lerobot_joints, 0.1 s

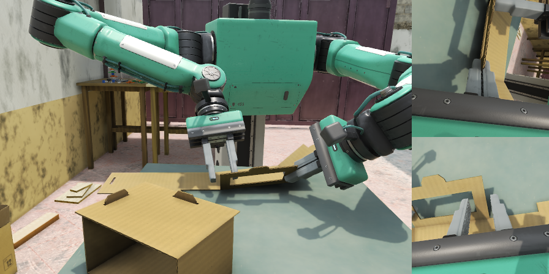R joints 107 55 -123 130 -143 62 -76, 578 -242 42, 70 2 -72, -12 -98 -14, 30. L joints 82 1 -88 48 -45 91 -34, 608 -119 43, -62 -48 -61, -71 2 70, 1. Torso joints 554. Camera 1132 -382 254, -95 18 -24, 19 98 1
{"right_j1.pos": 107.3, "right_j2.pos": 54.9, "right_j3.pos": -123.1, "right_j4.pos": 129.6, "right_j5.pos": -143.0, "right_j6.pos": 62.4, "right_j7.pos": -75.9, "right_grip.pos": 27, "left_j1.pos": 81.7, "left_j2.pos": 1.1, "left_j3.pos": -88.5, "left_j4.pos": 47.7, "left_j5.pos": -45.4, "left_j6.pos": 91.3, "left_j7.pos": -34.2, "left_grip.pos": 1, "t1.pos": 553.8}

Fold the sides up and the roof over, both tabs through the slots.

{"right_j1.pos": 111.4, "right_j2.pos": 60.1, "right_j3.pos": -123.0, "right_j4.pos": 132.2, "right_j5.pos": -136.8, "right_j6.pos": 60.6, "right_j7.pos": -81.3, "right_grip.pos": 27, "left_j1.pos": 81.5, "left_j2.pos": 3.5, "left_j3.pos": -88.2, "left_j4.pos": 52.1, "left_j5.pos": -46.7, "left_j6.pos": 87.5, "left_j7.pos": -34.9, "left_grip.pos": 0, "t1.pos": 553.8}
